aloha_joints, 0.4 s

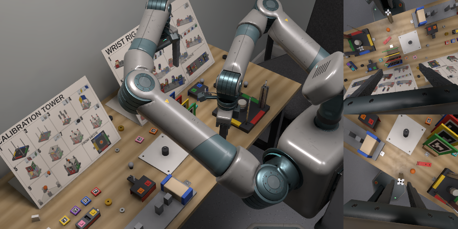R joints 112 5 -94 123 107 -77 -97, 363 68 154, 0 0 -100, 54 -84 0, 44. L joints 119 20 -99 77 116 -98 56, 649 100 311, 0 0 -100, 0 100 0, 128. Torso joints 606. Base. Camera -248 848 1275, 53 -46 -71, -68 -73 -3
[2.069, 0.357, -1.722, 1.347, 2.016, -1.703, 0.984, 1.00, 1.951, 0.091, -1.632, 2.149, 1.872, -1.347, -1.700, 0.34, 0.606, 0.000, 0.000, 0.000]

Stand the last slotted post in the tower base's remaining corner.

[2.069, 0.357, -1.722, 1.346, 2.016, -1.703, 0.984, 1.00, 1.892, 0.077, -1.692, 2.174, 1.779, -1.315, -1.662, 0.34, 0.606, 0.000, 0.000, 0.000]
